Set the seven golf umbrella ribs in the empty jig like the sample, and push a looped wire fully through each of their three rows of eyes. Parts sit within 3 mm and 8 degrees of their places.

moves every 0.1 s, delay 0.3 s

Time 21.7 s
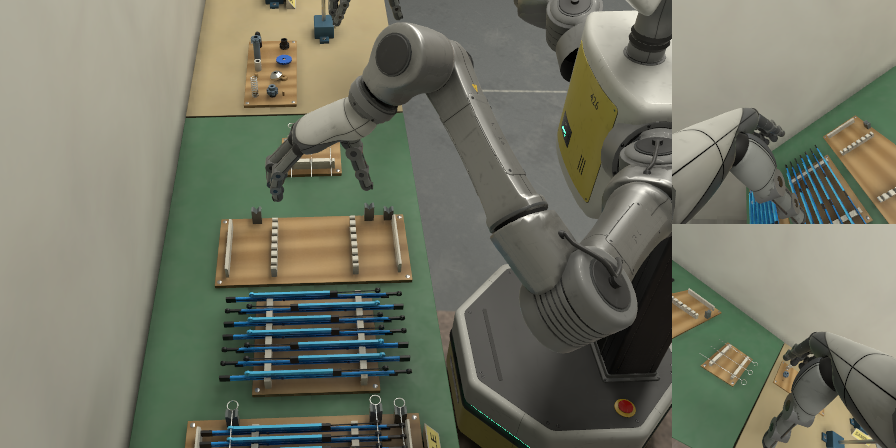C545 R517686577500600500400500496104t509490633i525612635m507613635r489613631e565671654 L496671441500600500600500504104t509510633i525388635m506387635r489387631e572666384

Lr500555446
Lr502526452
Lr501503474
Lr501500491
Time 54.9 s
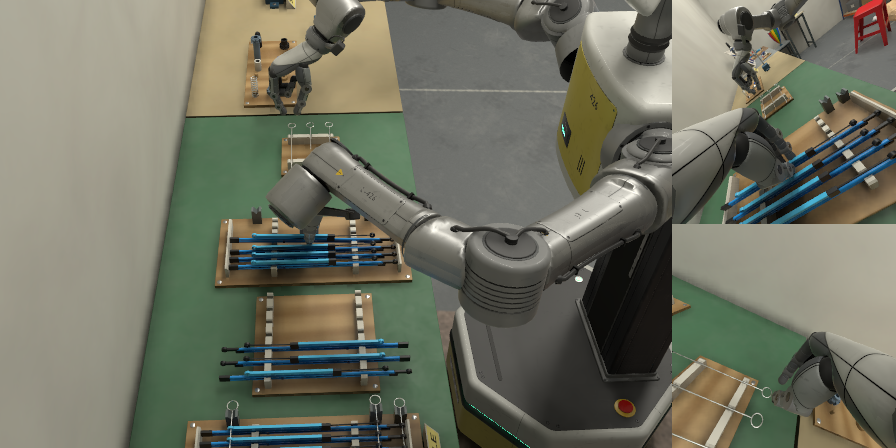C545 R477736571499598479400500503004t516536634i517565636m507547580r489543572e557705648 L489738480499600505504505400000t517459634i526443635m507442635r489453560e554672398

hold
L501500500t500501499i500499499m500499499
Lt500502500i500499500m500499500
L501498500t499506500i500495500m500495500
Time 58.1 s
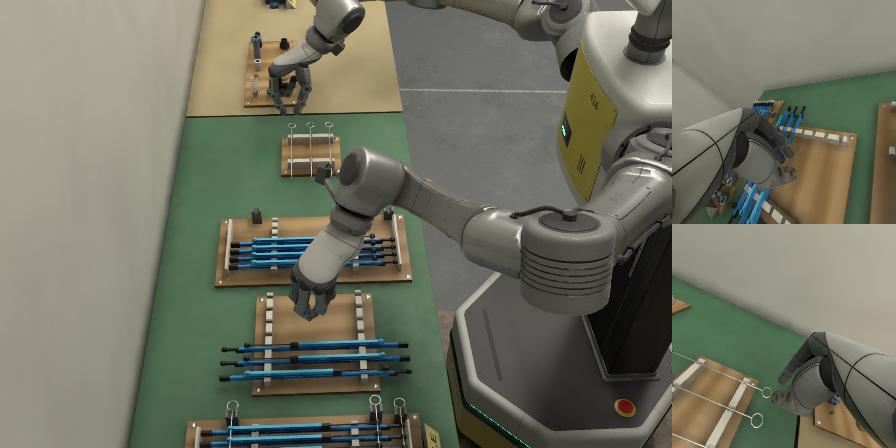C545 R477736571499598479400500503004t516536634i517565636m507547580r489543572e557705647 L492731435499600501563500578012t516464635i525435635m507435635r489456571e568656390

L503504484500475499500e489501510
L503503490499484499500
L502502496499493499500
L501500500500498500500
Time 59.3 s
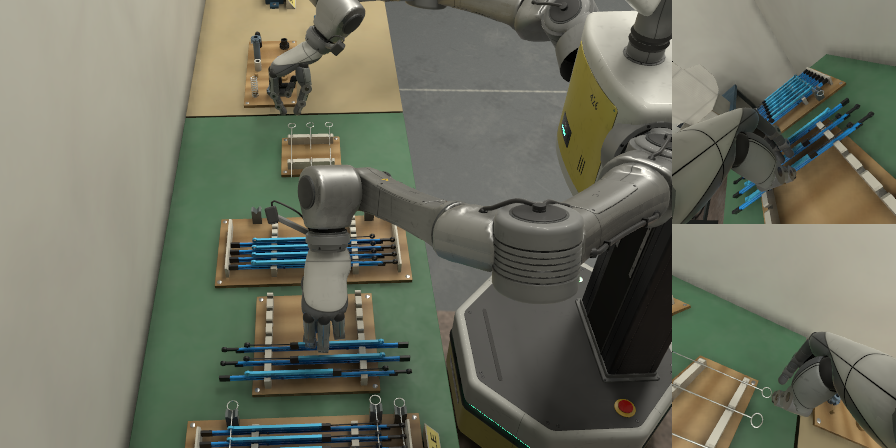C545 R477736571499598479400500503004t516536634i517565636m507547580r489543572e557705647 L493736422500600500501500600012t516464635i525435635m507435635r489456571e561658395

L501503499t501495500i500504500m500503500
Lt501494500i500505500m500504501
Lt501494500i500505500m500504501
Lt501494500i500506500m500504501
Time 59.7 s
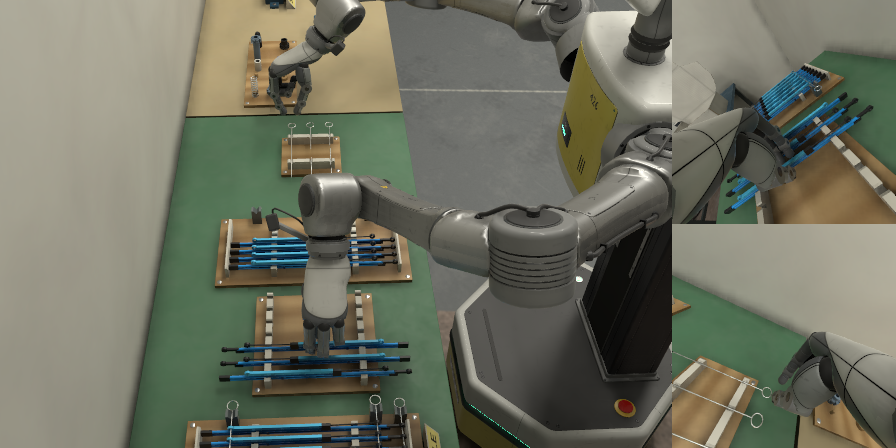C545 R477736571499598479400500503004t516536634i517565636m507547580r489543572e557705647 L493739422500600500501500600011t516464635i525435635m507437635r489456571e560660395

L501500499t500499499i500506500m500499500
Lt501494498i499502499m500502499r500500499
L501499500t501489496i499503498m500504498r500500497
L501495500t502485495i498504497m500505498
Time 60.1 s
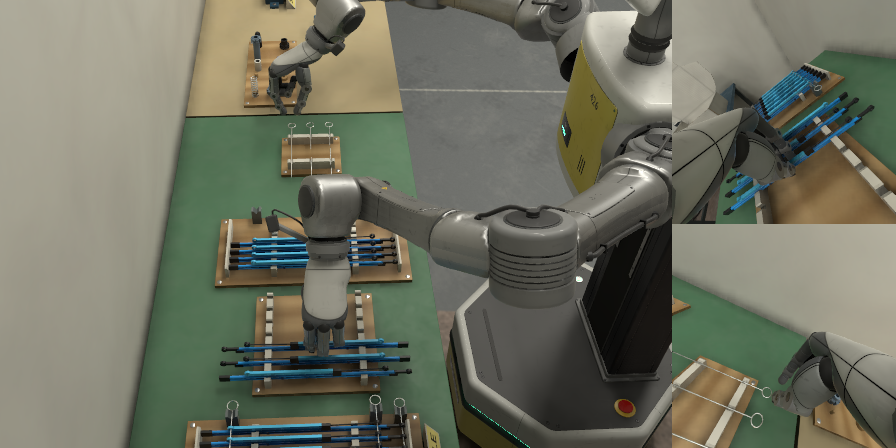C545 R477736571499598479400500503004t516536634i517565636m507547580r489543572e557705647 L493739422500600500501500600002t517459636i526441636m507441636r489456571e560661395

L501489500t501487495r500500497
L501482500t501487496i499506498m499506497r500500497
L501479500t501488496r500500497
L501478500t501488497r500500497
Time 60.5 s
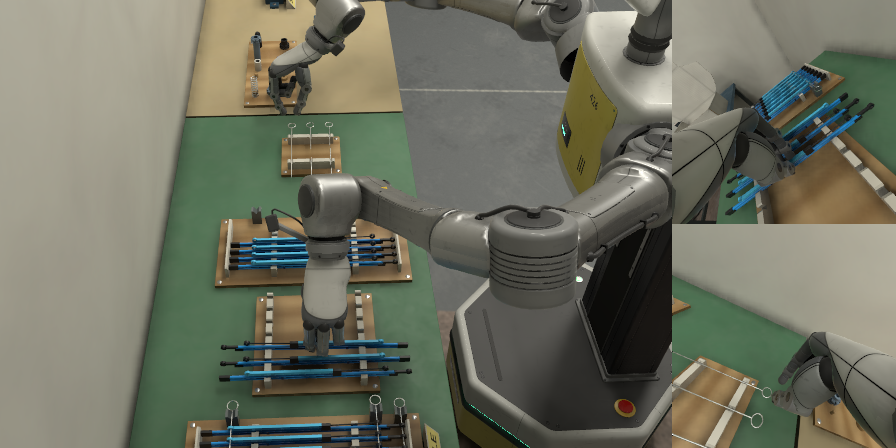C545 R477736571499598479400500503004t516536634i517565636m507547580r489543572e557705647 L493739422500600500501500600000t517458634i525441636m507441635r489456569e560660395

L501482502500503500500t501488496i498507497r500499497
L500488506500509500500e503493500
L500493512500518500500t501488496r500499497e503495499
L500496518500526500500t501488496e506496496
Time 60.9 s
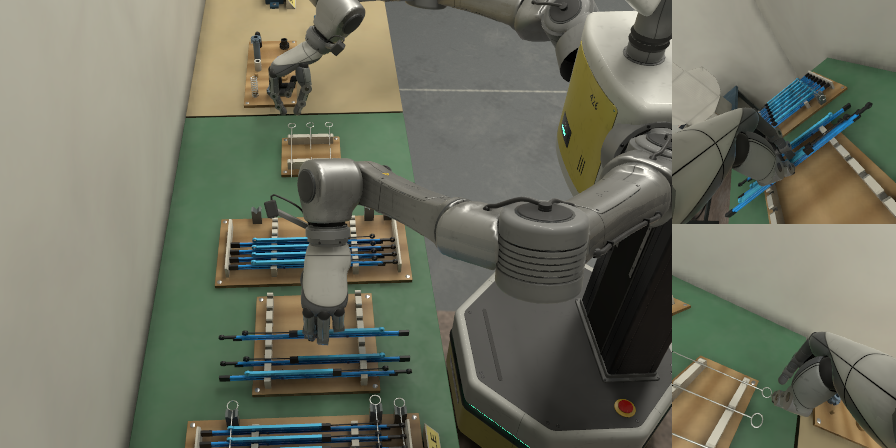C545 R477736571499598479400500503004t516536634i517565636m507547580r489543572e557705647 L493731422500600500501500600000t517458635i526441636m507441635r489456565e562657395

L499497522501532500500t501488496r500499498
L499498524501535500500t501488496
L499498526501537500500t501488496r499499499
L499498527501538501500t501488496
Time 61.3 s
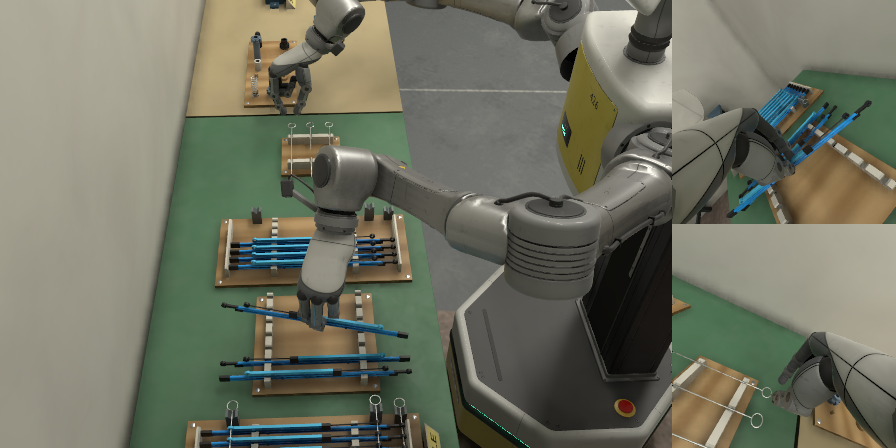C545 R477736571499598479400500503004t516536634i517565636m507547580r489543572e557705647 L493728428500600500529500596000t517457635i525441635m507442635r489455562e564655394

L499498527501539501500t501488496e511503490
L499499526500539501500t501488496e511502491
L499499526500539500500t501488496
L499499526501539500500t501488496i499506498
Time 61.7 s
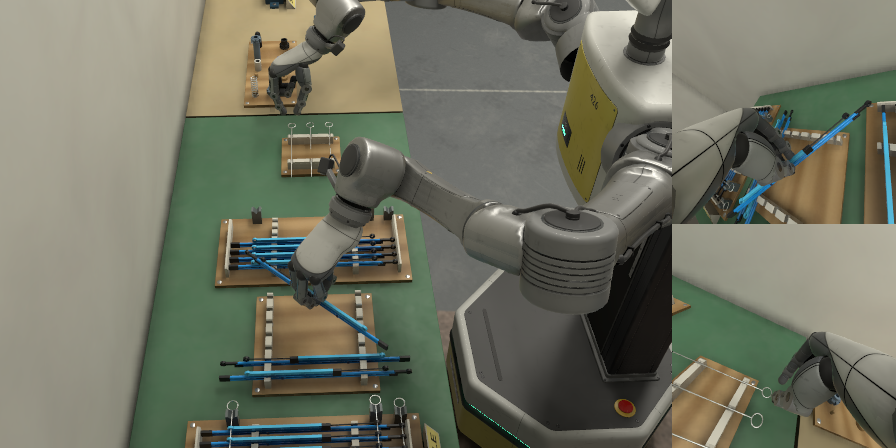C545 R477736571499598479400500503004t516536634i517565636m507547580r489543572e557705647 L492728437501600500568500573000t517457635i525441635m507442635r489454561e568656390

L498499526502539500500t500488496
L499500526502538501500t500488496
L498500527501538501500t500488496e500501499
L498500527501538500500t500488496e496497503
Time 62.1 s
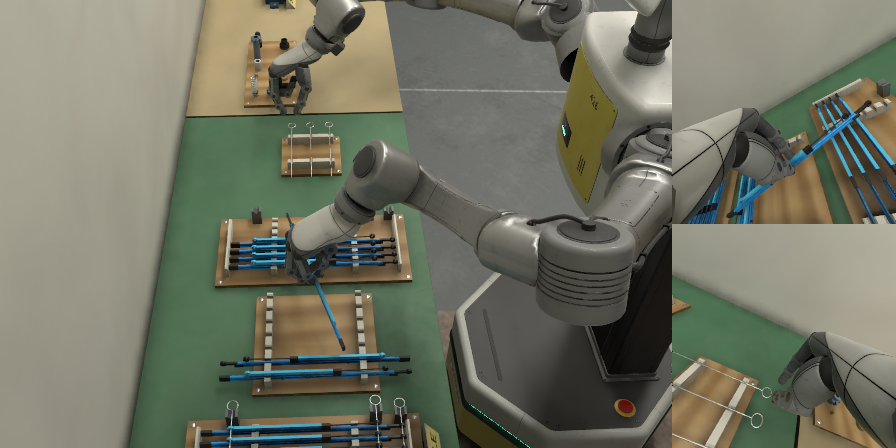C545 R477736571499598479400500503004t516536634i517565636m507547580r489543572e557705647 L491727449501600499598499520000t517457635i525440636m507442635r488454560e572657387

L498501527501539500500t500488496e492496507
L499501526501539500500t500488496e490496509
L499501526501539500500t500488496e485496513
L498501526501539500500t500488496e480497517
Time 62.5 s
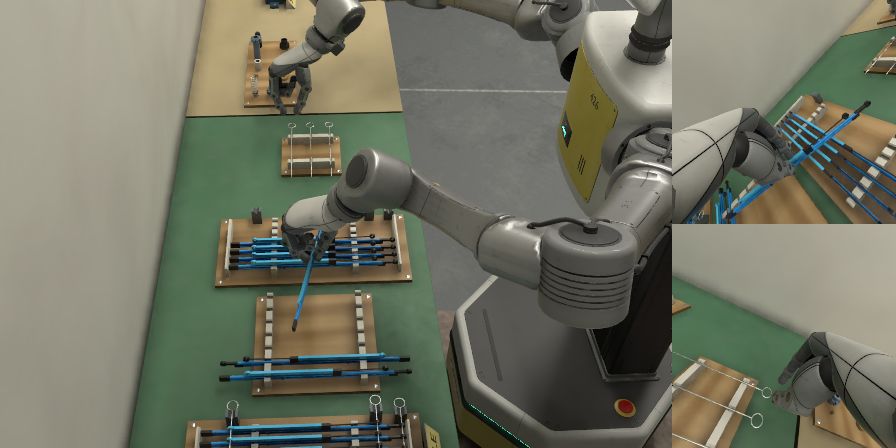C545 R477736571499598479400500503004t516536634i517565636m507547580r489543572e557705647 L490728460501600499594499467000t517457635i526440636m507442635r488454560e572657386

L497501527501538500500t500488496
L498502527501538500500t500488496
L499503526501537500500t500488496
L500503524501536500500t500488496
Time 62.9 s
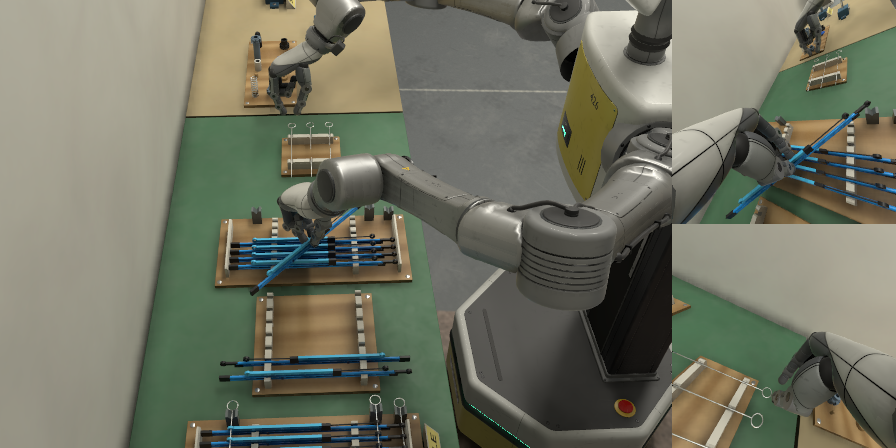C545 R477736571499598479400500503004t516536634i517565636m507547580r489543572e557705647 L490729471500600499563499422000t517457635i526440636m507442635r488454560e567655391

L500503520501530500500t500488496m500507497
L500504516501523500500t500488496
L501503510500515500500t500488496e485509515
Lt500488496e492503509
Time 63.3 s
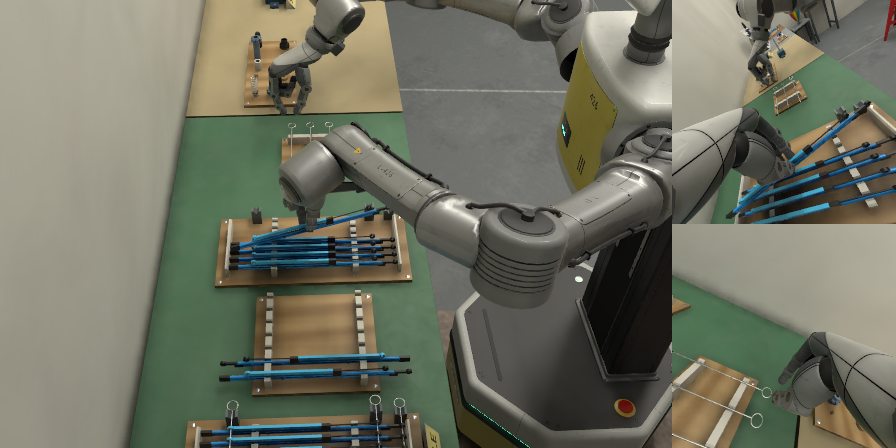C545 R477736571499598479400500503004t516536634i517565636m507547580r489543572e557705647 L489730481500600500517500401000t517457635i526440636m507442635r488454560e556663398

L501499501t500488496
Lt500488496
Lt500488496
Lt500488496
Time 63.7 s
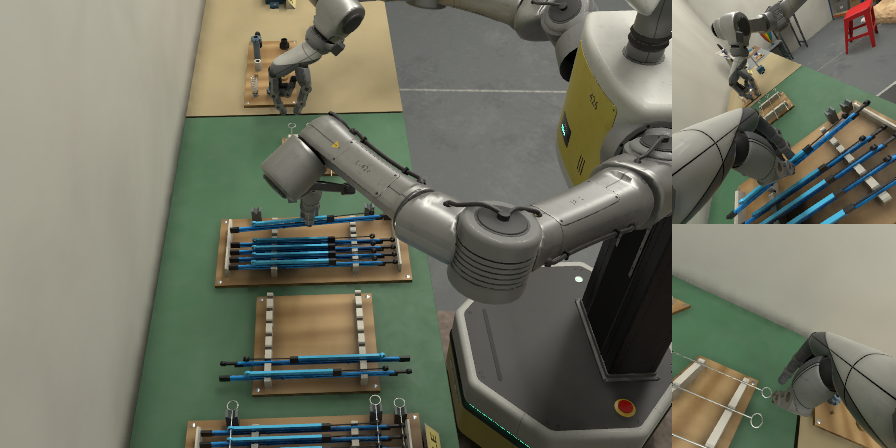C545 R477736571499598479400500503004t516536634i517565636m507547580r489543572e557705648 L489732485500600500499500400000t517457635i526440636m507442635r488454560e551667403

Lt500488496
L501500498t500488496
Lt500488496
Lt500489496
Lt500489496
Lt500488496
L501500500501501501500t500488496
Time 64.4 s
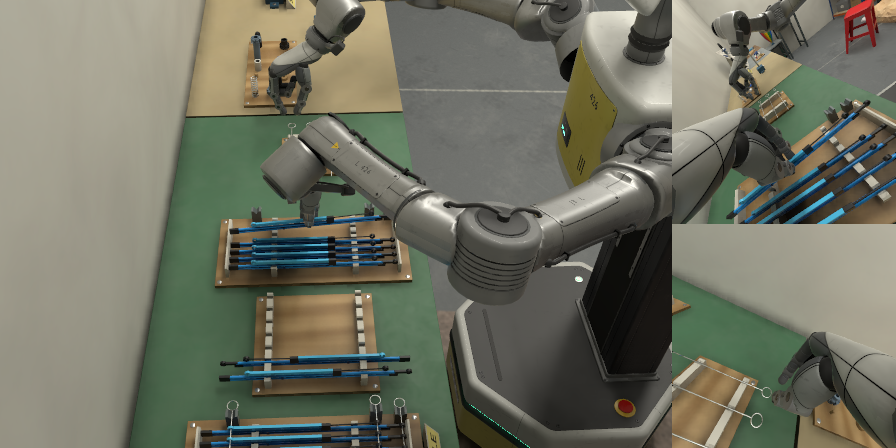C545 R477736571499598479400500503004t516536634i517565636m507547580r489543572e557705648 L488732484500600500500500400000t517457635i526440636m507442635r488454560e551667403

L502505499503502503500t500488496
L503510498504504505500t500488496
L503512498504503504500t500488496
L502510499t500488496
L501508500t500488496
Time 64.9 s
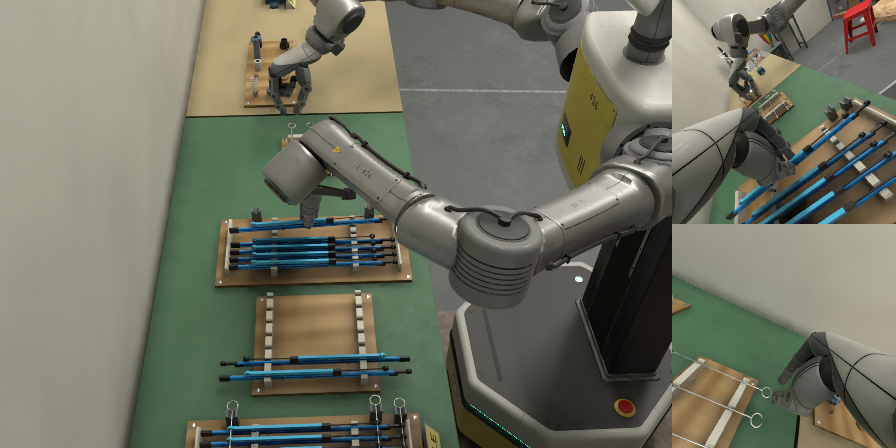C545 R477736571499598479400500503004t516536634i517565636m507547580r489543572e557705648 L489733484498600503498502400000t517458635i525441635m507442635r488454560e551668402

L501505500t500488496
L501503500t500488496m499507496
Lt500491497i499504498m499505497
L501501500t500497499i500502499m500502499
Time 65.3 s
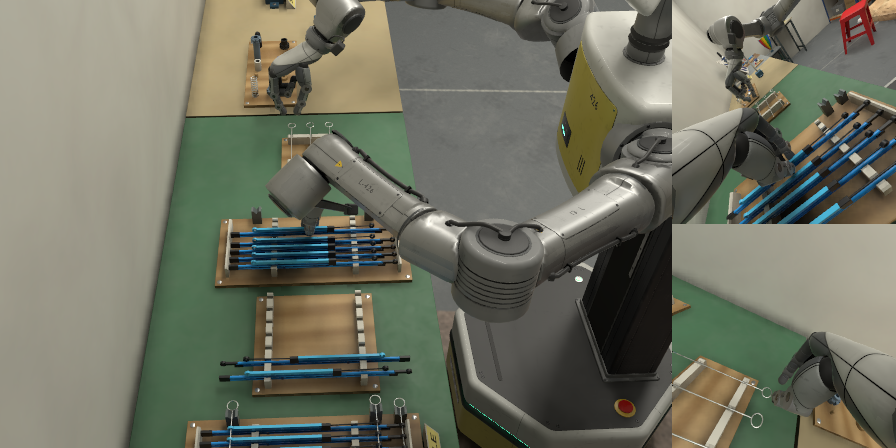C545 R477736571499598479400500503004t516536634i517565636m507547580r489543572e557705648 L489738484495600505495505400000t517458635i525441635m507442635r488454560e552672400

L501501500t500501500i500499500m500499500
hold
Lt500501500i500499500m500499500
L501500500t500502500
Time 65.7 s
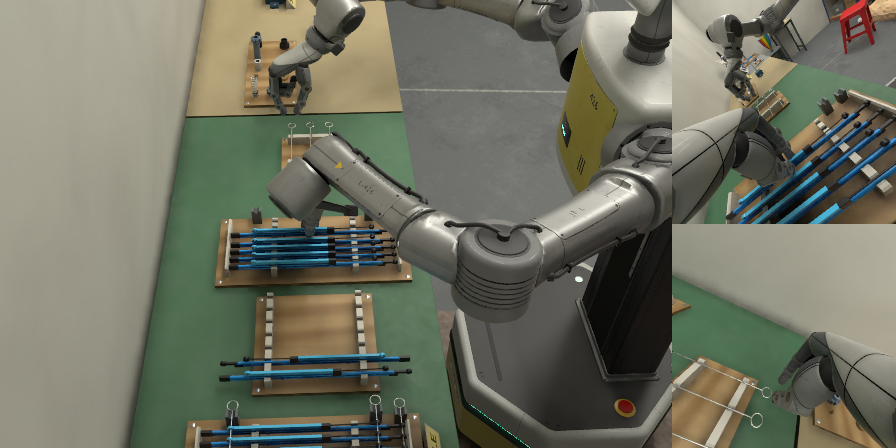C545 R477736571499598479400500503004t516536634i517565636m507547580r489543572e557705648 L489738484495600505495505400001t517458635i526440635m507441635r488454560e552673400

Lt499505500i500497500m500498500
L501498500t499508500i500495499m500494499r500501503
L501497500t499508501i500496500m500495500r501502506
L501495500t499508501i500499500r501503507
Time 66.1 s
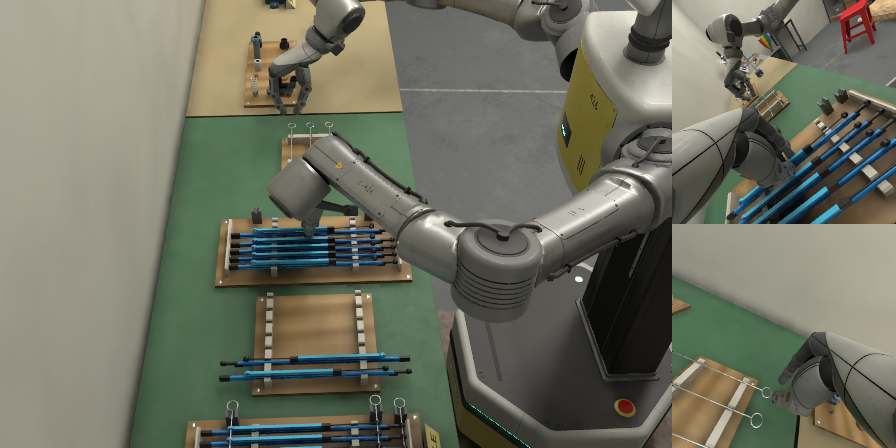C545 R477736571499598479400500503004t516536634i517565636m507547580r489543572e557705648 L489738485495600505495505400003t517458634i526438636m507439636r488454560e551673400

L501494500t499507501r500502507
L501489500t499507501m499501500
L501486499500499501500r500500503e500492502
L501487495500494500500t500500501
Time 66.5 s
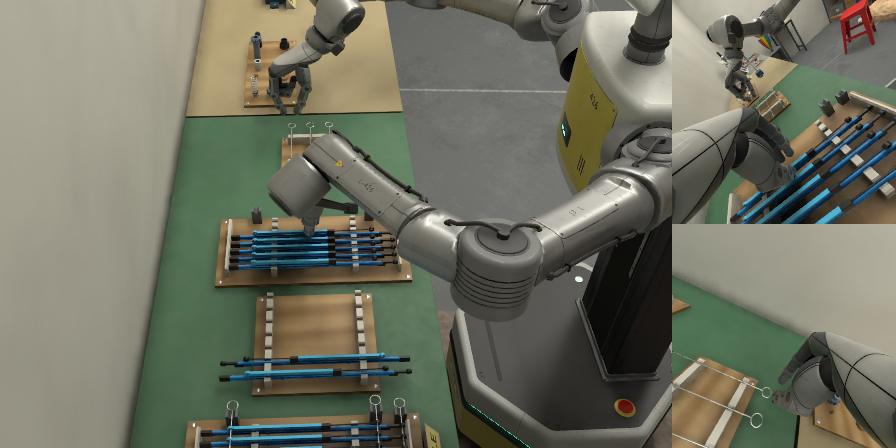C545 R477736571499598479400500503004t516536634i517565636m507547580r489543572e557705648 L489738485495600505495505400012t516462634i526434635m507434635r489456566e551672400

L502491490500487500500t501496500
L503495483499478500500
L503496477499470500500
L503496473500465499500e526474484
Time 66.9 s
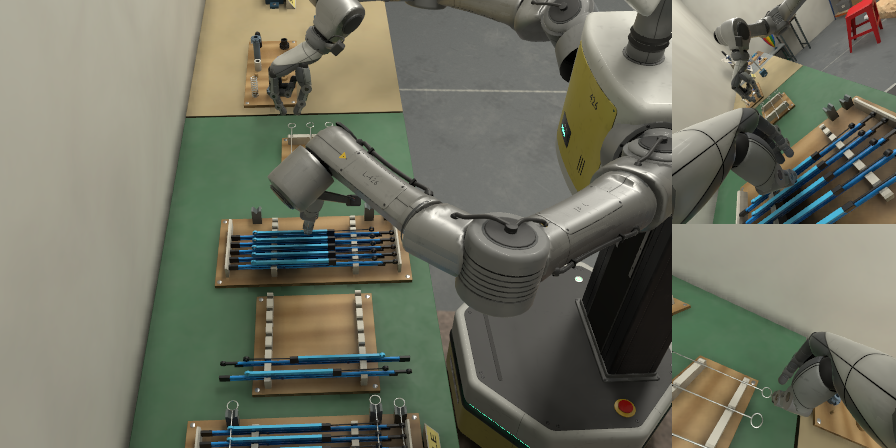C545 R477736571499598479400500503004t516536634i517565636m507547580r489543572e557705647 L489733484495600505501505400017t515468635i526435635m506435635r489457571e553669400

L503496471500463499500
L504497471500462499500
L504498472500461500500
L504498472500461500500
